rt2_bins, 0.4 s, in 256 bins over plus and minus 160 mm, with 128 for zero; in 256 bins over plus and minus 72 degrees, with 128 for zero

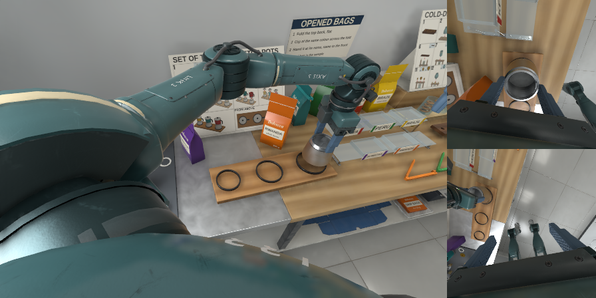R 478 -55 376, 0 0 -100, 0 -100 0, 110. L 598 143 126, 1 0 -100, -65 -76 -1, 67. Base. Head 45 47. Camera 86 56 537, 48 48 -73, 71 -71 0

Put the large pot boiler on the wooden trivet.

0 128 128 128 128 128 128 0 129 128 125 128 128 128 122 128 128 128 128 128
